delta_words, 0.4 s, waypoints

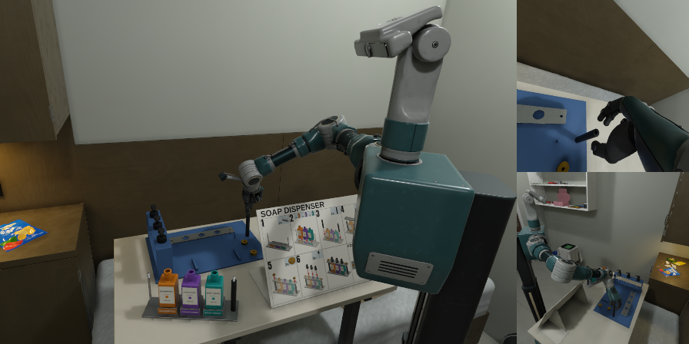R -12 606 1171, 1 100 0, 9 -1 100, 36, tips 15 22 124, 24 73 125, 6 72 125, -10 40 66, -21 39 59. Base. Camera 741, 2 36 93, 100 -5 0

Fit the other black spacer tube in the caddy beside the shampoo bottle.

R down 30 tipaway 0 close 15t500508500i500493500m500493500r500500500l500500500 B500500500
